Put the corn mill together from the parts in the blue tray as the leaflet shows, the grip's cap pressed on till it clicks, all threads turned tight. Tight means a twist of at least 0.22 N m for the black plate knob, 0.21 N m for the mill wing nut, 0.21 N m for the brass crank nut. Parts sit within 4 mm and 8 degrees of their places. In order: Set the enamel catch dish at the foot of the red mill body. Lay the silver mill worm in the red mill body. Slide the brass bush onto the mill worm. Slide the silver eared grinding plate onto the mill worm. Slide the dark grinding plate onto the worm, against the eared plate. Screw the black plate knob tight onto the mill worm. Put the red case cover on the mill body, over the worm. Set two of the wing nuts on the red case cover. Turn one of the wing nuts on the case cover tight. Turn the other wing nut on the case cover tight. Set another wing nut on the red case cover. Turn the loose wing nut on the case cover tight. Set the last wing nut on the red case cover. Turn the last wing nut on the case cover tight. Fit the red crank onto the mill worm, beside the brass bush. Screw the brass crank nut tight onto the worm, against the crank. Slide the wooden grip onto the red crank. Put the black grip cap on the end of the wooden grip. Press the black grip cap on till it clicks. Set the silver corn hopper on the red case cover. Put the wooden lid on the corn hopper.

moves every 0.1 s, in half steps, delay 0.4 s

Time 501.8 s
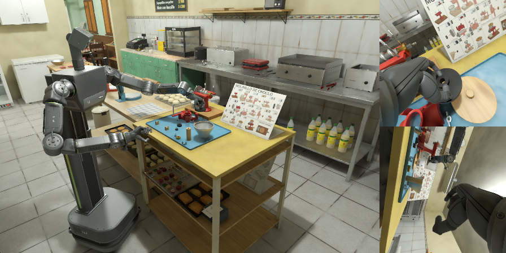C525 R440662567596519481526455585026t513513591i513566591m506537562r492534555l482533550e326648523 L516665674520594473419500441013t515478591i514442592m505462553r491464547l482465543e418635701

hold
L493490507496498500500
L488484517492496499500
L475474535484490498500
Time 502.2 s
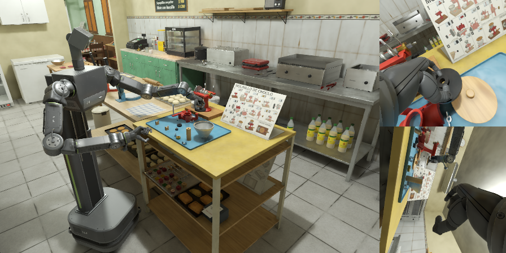C525 R440662567596519481526455585026t513513591i513566591m506537562r492534556l482533550e326648523 L516665674520594473419500441013t515478591i514442592m505462553r491464547l482465543e417637699

L465466554476486497500
L457454571468480498500
L449448584464478498500e456502577
L444444590460476499500e451480599
L442442592458474499500t500481489e445456614
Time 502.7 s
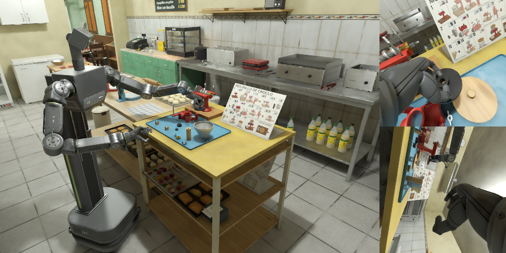C525 R440662567596519481526455585026t513513591i513566591m506537562r492534555l482533550e326648523 L514663676521593470421498439013t515478591i514442592m505462553r491464547l482465543e416637702

L442442592458474499500e438432621
L442444590458474499500e431426614
L445448588458476499500e432436594
L449450586458476499500e432454574
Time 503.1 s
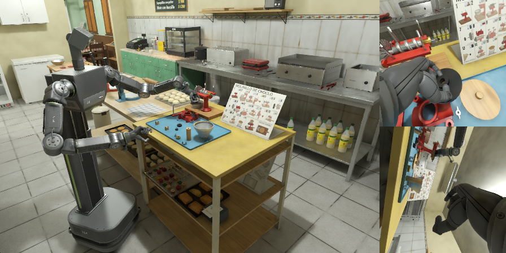C525 R440662567596519481526455585026t513513591i513566591m506537562r492534555l482533550e326648523 L507656688527585455428486432013t515478591i514442592m505462553r491464547l482465543e408638715

L453456583458476499500
L458462581458474497500
L464472582458474497500
L468480583458474497500
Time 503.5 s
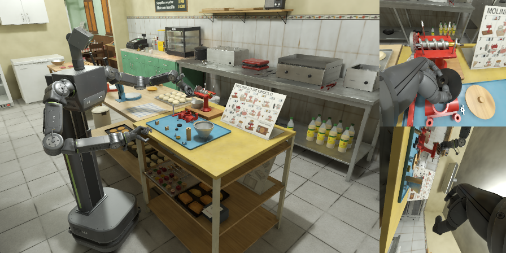C525 R440662567596519481526455585026t513513591i513566591m506537562r492534556l482533550e326648523 L497646705537570439440468427013t514478591i514442592m505462553r491464547l482465543e394626737

L471488583458474497500
L476496582456474497500
L480504578456474497500
L485512575458472499500
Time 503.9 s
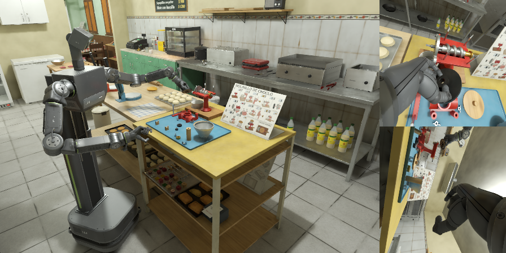C525 R440662567596519481526455585026t513513591i513566591m506537562r492534555l482533550e326649523 L492640718548553430450451429013t514478591i514442592m505462553r491464547l482465543e385628742

L491520573458472499500
L495526572458474497500
L499532570458474497500
L503534569458474497500
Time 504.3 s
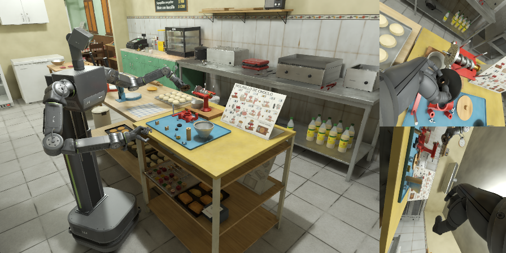C525 R440662567596519481526455585026t513513591i513566591m506537562r492534556l482533550e326649523 L489639732559534427459435436013t514478591i514442592m505462553r491464547l482465543e381635740

L506536567458472497500
L506536567458472497500
L504536567458472497500
L508534562460474497500
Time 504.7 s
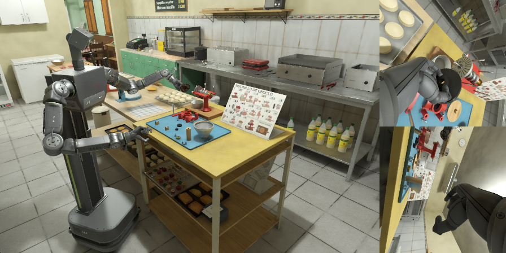C525 R440662567596519481526455585026t513513591i513566591m506537562r492534556l482533550e326649523 L489644744570516430466421449013t514478591i514442592m505462553r491464547l482465543e381639737

L525528539462476497500
L547516512468480498500
L563502478480486500500
L568488454
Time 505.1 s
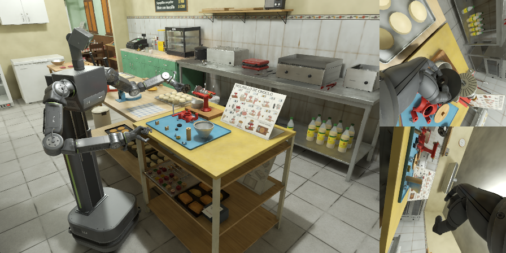C525 R440662567596519481526455585026t513513591i513566591m506537562r492534555l482533550e326649523 L490649754579500439471412463013t514478591i514442592m505462553r491464547l482465543e383641735

L557484451498498502500
L539484461
L521486478
hold
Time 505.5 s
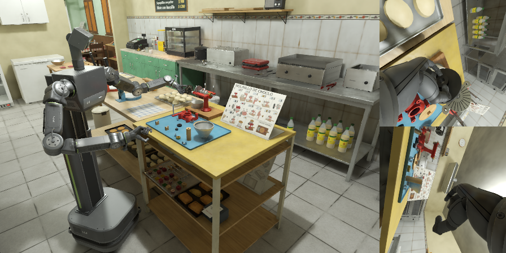C525 R440662567596519480526455585026t513513591i513566591m506537562r492534556l482533550e326649523 L497653759585488449473406477013t514478591i514441592m505462553r491464547l482465543e391639731

hold
hold
hold
hold
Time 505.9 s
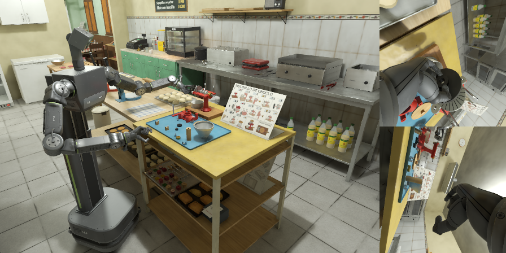C525 R440662567596519481526455585026t513513591i513566591m506537562r492534556l482533550e326649523 L506651752586488450474406478013t514478591i514441592m505462553r491464547l482465543e397637728

hold
L497496496
hold
hold
L496494498
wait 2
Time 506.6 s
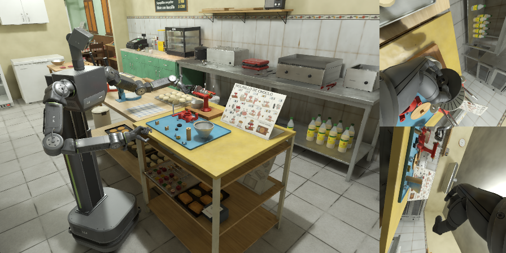C525 R440662567596519481526455585026t513513591i513566591m506537562r492534556l482533550e326649523 L506651752586488450474406478013t514478591i514441592m505462553r491464547l482465543e397637728

L496496498
L497496496502498500500t503481490
L499496494502494500500
L499494492502492500500
L501494490502492500500e492504503
L501494490500492500500e496502501
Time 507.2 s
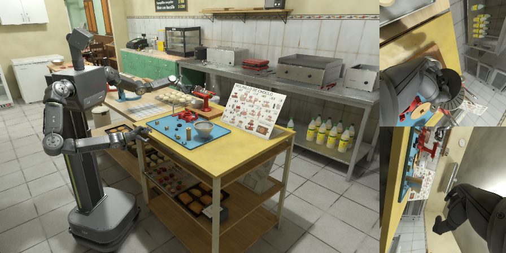C525 R440662567596519481526455585026t513513591i513566591m506537562r492534556l482533550e326649523 L506651752586488450474406478013t514478591i514441592m505462553r491464547l482465543e397637728

L503494488
L506494487500496500500
L506496487
L506496487
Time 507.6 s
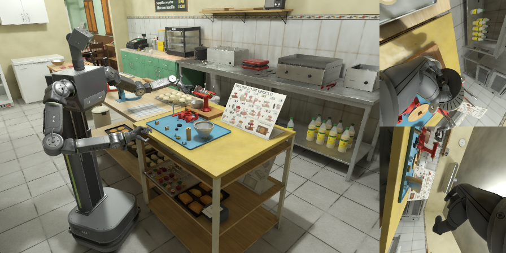C525 R440662567596519481526455585026t513513591i513566591m506537562r492534556l482533550e326649523 L507651751588489453476406476013t515478591i514442592m505462553r491464547l482465543e396639728

L506496487
L506494487
L506496487
L506496487
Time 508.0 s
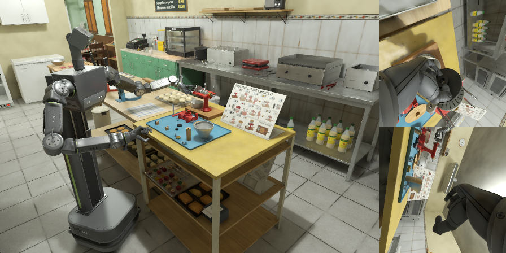C525 R440662567596519481526455585026t513513591i513566591m506537562r492534555l482533550e326648523 L508651749589490455477406475013t515478591i514442592m505462553r491464547l482465543e396639728

L506496487
L506496487
L506496487
L506496487
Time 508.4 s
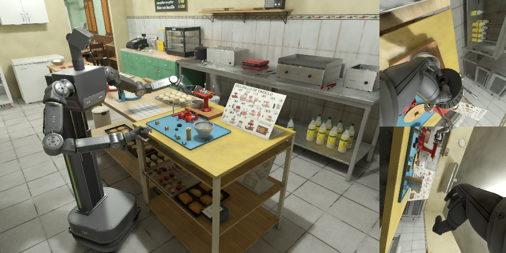C525 R440662567596519481526455585026t513513591i513566591m506537562r492534556l482533550e326648523 L510651747589490456477406475013t515478591i514442592m505462553r491464547l482465543e397639727

L506496485
L508496485
L508496485
L506496487
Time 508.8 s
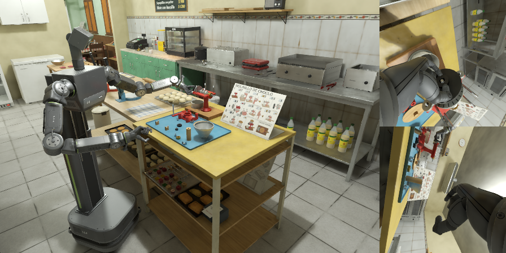C525 R440662567596519481526455585026t513513591i513566591m506537562r492534556l482533550e326648523 L511650745589490456477406475013t515478591i514442592m505462553r491464547l482465543e398639726

L505496489
L503496490
hold
L496496500
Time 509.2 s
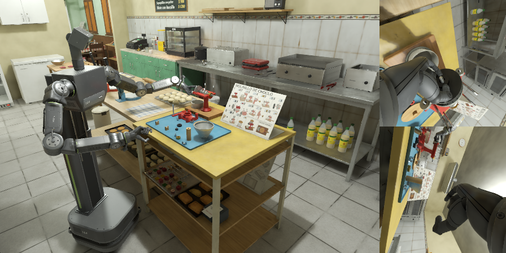C525 R440662567596519481526455585026t513513591i513566591m506537562r492534556l482533550e326648523 L513650743589490455477406475013t515478590i514442592m505462553r491464547l482465543e399639725

hold
hold
hold
hold
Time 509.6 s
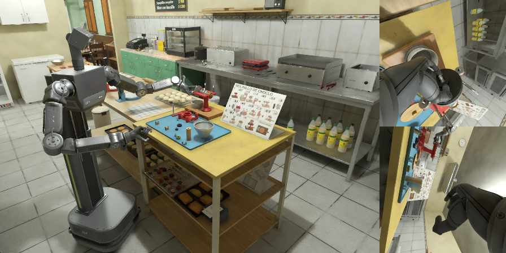C525 R440662567596519481526455585026t513513591i513566591m506537562r492534556l482533550e326648523 L514650742589490455477406475013t515478590i514442592m505462553r491464547l482465543e400639724

hold
L498498498t500488495i502512495
Lt500498499i500502499
Lt500501500i500499500
Lt500502500i500498500
Lt500503500i500498500
Lt500503500i500498500
Lt498507501i499495500m500501503r500500501l500500501
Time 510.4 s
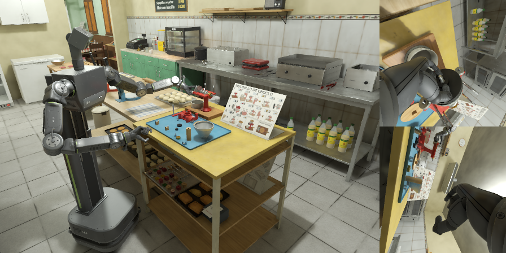C525 R440662567596519481526455585026t513513591i513566591m506537562r492534556l482533550e326648523 L514650742589490455477406475014t515478590i514441592m505462553r491464547l482465543e400639725

Lt498507501m500501506r500501503l500501503
Lt497507500i499498500m500501506r500502506l501502504
Lm500500505r500501504l501502504
Lt498503500m500500504l500500503
Lt499502500r500500502l500500503
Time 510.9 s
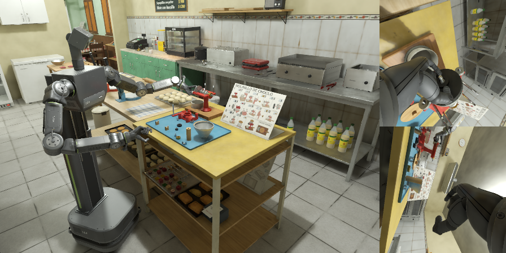C525 R440662567596519481526455585026t513513591i513566591m506537562r492534555l482533550e326648523 L514651742589490455477406475021t515483591i514437592m505463555r491464547l482465543e400639724

Ll500500501
Lt500501500r500500502l500500501
Lr500500502l500500501
hold
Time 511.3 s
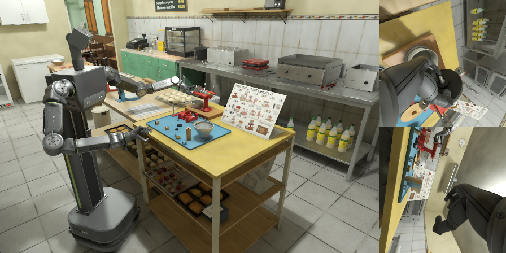C525 R440662567596519481526455585026t513513591i513566591m506537562r492534556l482533550e326648523 L513651743589489455477406475026t513488590i513436592m505464562r492466553l482467549e400639725

L496496498t501501500
L490498501t501500500
L479500507
L458502517t500499500
L438504527502502500500t499499500
L425506519510510497500
L423508503521520495500t499499500
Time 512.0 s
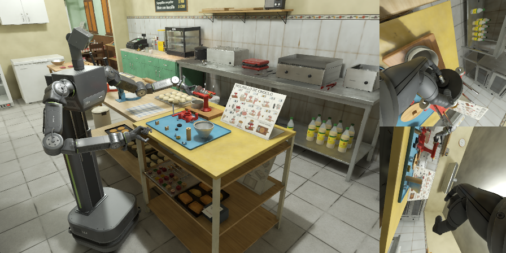C525 R440662567596519481526455585026t513513591i513566591m506537562r492534556l482533550e326648523 L513651742589490455477406475026t514488590i513436592m505464562r492466555l482467550e399639725

L425508487529528492500
L430508477533532490500
L433508471536534488500
L435508470536534488500
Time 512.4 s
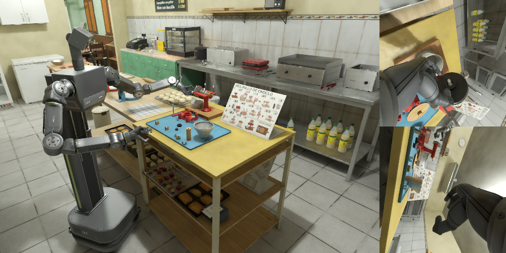C525 R440662567596519481526455585026t513513591i513566591m506537562r492534556l482533550e326648523 L505652746588490454476406474024t514487590i513436592m505464562r492466555l482467550e392642728

L439510468536534488500
L446508465536534488500
L456508462535534490500
L465508457535534490500
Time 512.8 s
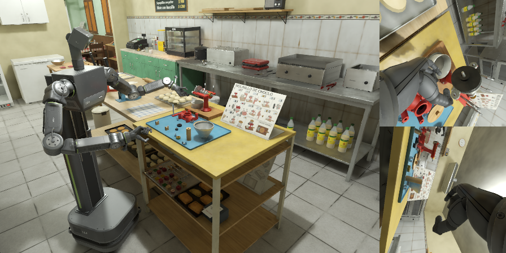C525 R440662567596519481526455585026t513513591i513566591m506537562r492534556l482533550e326648523 L492654742578497437465415461024t513486590i513436592m505464562r492466555l482467550e379647731

L476508453535534490500
L486508448536536488500
L497508445536534488500
L505506442535534490500
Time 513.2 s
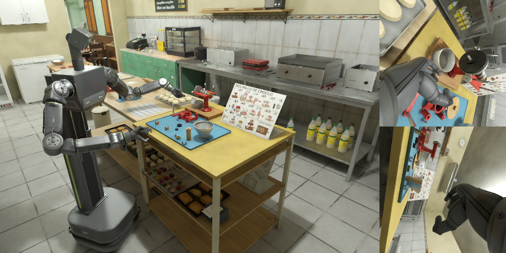C525 R440662567596519481526455585026t513513591i513566591m506537562r492534556l482533550e326648523 L483656736565507424452426452024t513486590i513436592m505464562r492466555l482467550e372649732

L514506437535534490500
L522506434535534490500
L529506431536534488500
L533506432536532488500
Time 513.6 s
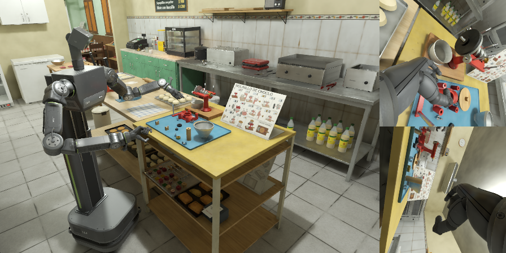C525 R440662567596519481526455585026t513513591i513566591m506537562r492534555l482533550e326648523 L481658728552519416440438449024t513486590i513436592m505464562r492466555l482467550e372649732

L530506435533530490500
L528504441531528492500
L520502452523522493500
L514502468517514496500
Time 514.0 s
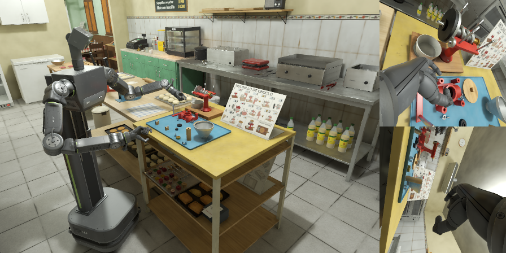C525 R440662567596519481526455585026t513513591i513566591m506537562r492534556l482533550e326648523 L484660717536534413427452451024t513486590i513436592m505464562r492466555l482467550e377647732

L506500481510508497500
hold
hold
hold
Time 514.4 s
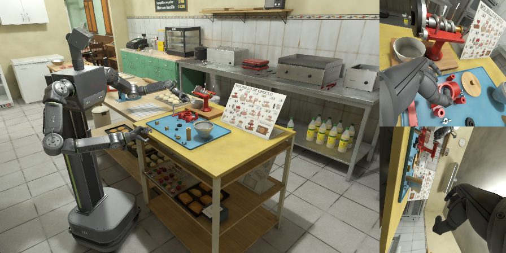C525 R440662567596519481526455585026t513513591i513566591m506537562r492534556l482533550e326648523 L489661707524548416417465456024t513486590i513436592m505464562r492466555l482467550e384645731

hold
hold
hold
L498498500
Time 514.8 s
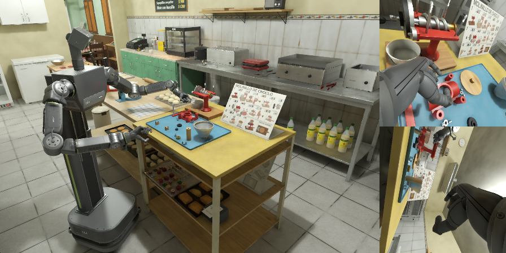C525 R440662567596519481526455585026t513513591i513566591m506537562r492534556l482533550e326648523 L490662705522551417415468458024t513486590i513436592m505464562r492466555l482467550e385644731

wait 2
L498498500
Lt500501502i500498503m500500502
Lt500506509i501491510m499498515
Lt500515513i503482513m499485533
Lt501521511i505481509m500457539
Lt500518504i505487502m501454527
Lt499510499i504494499m501466509
Lt499504499m501482500
hold
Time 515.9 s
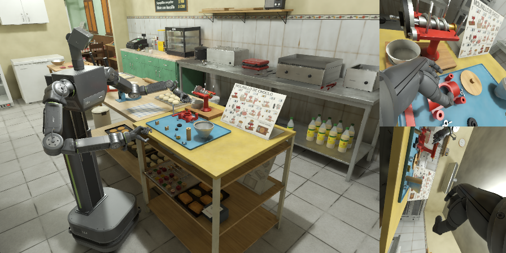C525 R440662567596519481526455585026t513513591i513566591m506537562r492534556l482533550e326648523 L490662705522551417415468458055t514500604i516417605m504449596r492466555l482467550e386644731

Lm500495500
R498496500 L496496500
R498488500e502488500 L496486500e500484504
R498472500e502472500 L496470500e502468502
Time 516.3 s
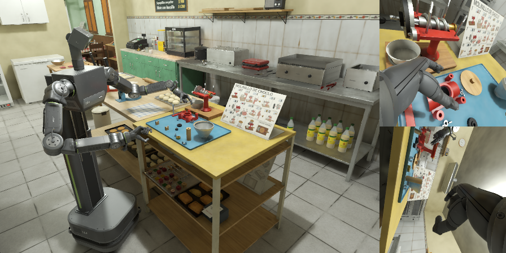C525 R440662567596519481526455585026t513513591i513566591m506537562r492534556l482533550e326648523 L490662705522551417415468458081t513511603i519414605m506412605r492466555l482467550e386644731

R496452500e500456500 L498452500e502452502
R496438500e498450500 L498438500e504444502
R496436500e498448502 L498436500e504444502
R498438500e500448502 L496436498e502444500
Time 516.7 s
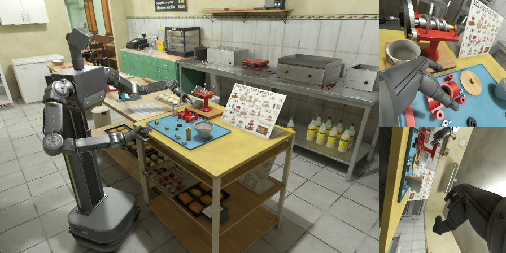C525 R440661567596519481526455585026t513513591i513566591m506537562r492534555l482533550e326648523 L490661705522551417415468458081t513511603i519414605m505410605r492466555l482467550e386644731

R498442500e502446500 L496440498e502444500
R498444500e502446500 L496444500e502446498
R496444500e502446500 L498444500e502446498
R496448500e502444498 L498448500e502448498
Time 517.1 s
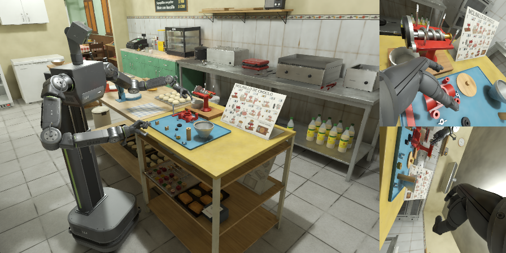C525 R440651567596520481526455585026t513513591i513566591m506537562r492534556l482533550e326641523 L490651705522551417415468458081t513511603i519414605m505410605r492466555l482467550e386635731

R496460500e504446499 L498460500e500452496
hold
R498490498 L496490498
L496496498
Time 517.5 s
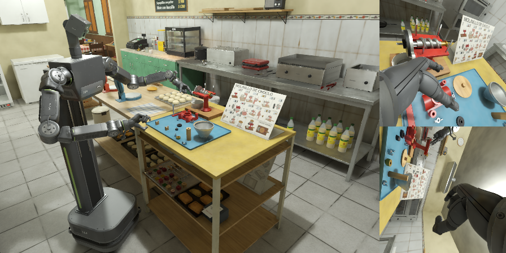C525 R440641567596519481526455585026t513513591i513566591m506537562r492534556l482533550e325629523 L490641705522551417415468458081t513511603i519414605m505410605r492466555l482467550e386624731

hold
hold
hold
L497500496502502498500t500496501i500503500m500504500
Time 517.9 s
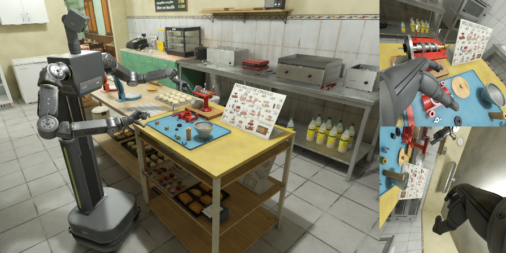C525 R440638567596519481526455585026t513513591i513566591m506537562r492534555l482533550e326625523 L490639705522551417415468458081t513511603i519414605m505410605r492466555l482467550e386620731

L495504489506506499500t500491501i500508500m500510500
L493512479513514496500t500488501i501510500m500512500
L488520468521520495500t500487500m500512500
L485528458527526491500t500488500i500508499m500512500
L484532452532528490500t500495500i500501500m500503500
L482534447533532490500t500483499i499509500m500509499r500500498l501500499
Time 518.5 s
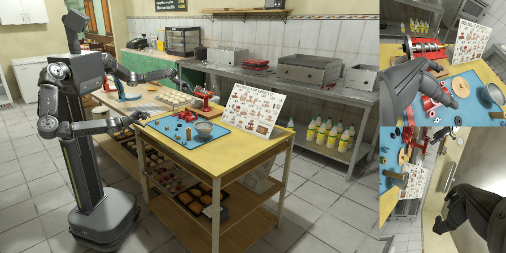C525 R440638567596519481526455585026t513513591i513566591m506537562r492534555l482533550e326625523 L490639705521552417415469458078t513506604i519418606m505415605r492466555l482467550e385620731

L482536447535532490500t500498500i500503500m500502500r500500501l501500500
L483536445535534490500t500489499i500506500m500507499r500500499l500500499
L483536445535534490500t500506500i500499499m500499500r500500501l500500501
L481536445535534490500i500499500
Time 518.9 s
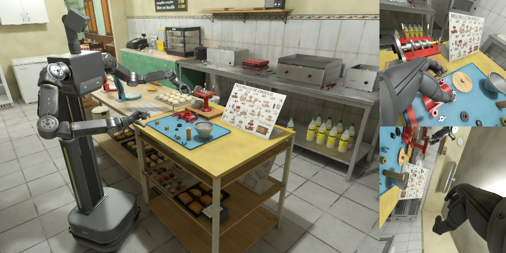C525 R440638567596519481526455585026t513513591i513566591m506537562r492534556l482533550e326625523 L488645698512565425408479468052t513492605i520427606m505428605r492466555l482467550e386621730

L481536445535532490500
L481538445535532490500
L481538445535534490500
L481536445535534490500
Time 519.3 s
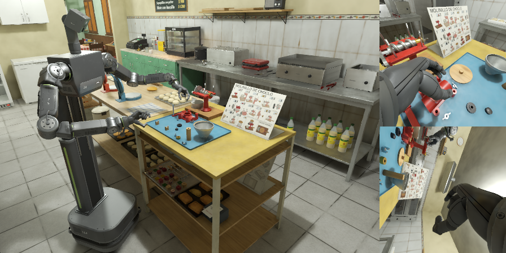C525 R440638567596519481526455585026t513513591i513566591m506537562r492534556l482533550e326625523 L485651690503577436403488481038t513484604i520433605m505433605r492466555l482467549e387621729

L481538445535534490500
L481538445536532488500
L481538445536532488500
L481538443535534490500
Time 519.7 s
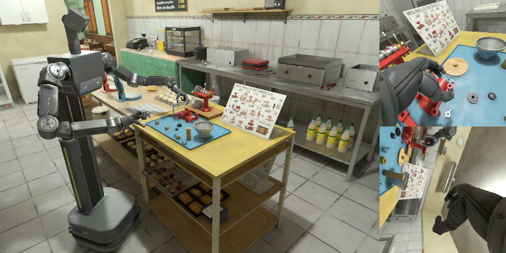C525 R440638567596519481526455585026t513513591i513566591m506537562r492534556l482533550e326625523 L482659681497590456400497501047t513491604i520431606m505431605r492466555l482467550e390622727

L481538445533534490500
L482534447532530490500
L483530456527526491500
L486524466521520495500
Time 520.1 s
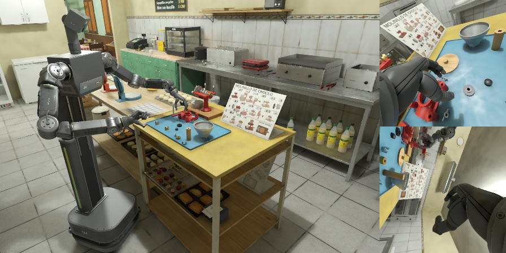C525 R440638567596519481526455585026t513513591i513566591m506537562r492534556l482533550e326625523 L480665673496596474401501517047t513491604i520431606m505431605r492466555l482467550e392623724

L489516476515514496500
L492508487508508497500
hold
hold
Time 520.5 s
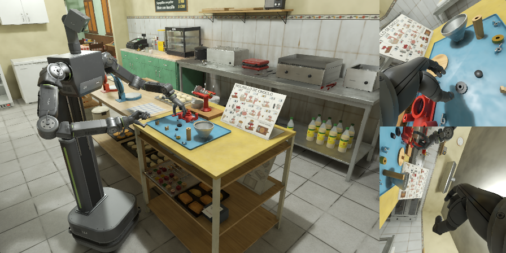C525 R440638567596519481526455585026t513513591i513566591m506537562r492534556l482533550e326625523 L477671665498600493406501534047t513491604i520431606m505431605r492466555l482467550e394625719

hold
L498508500
L500518500
L500536500
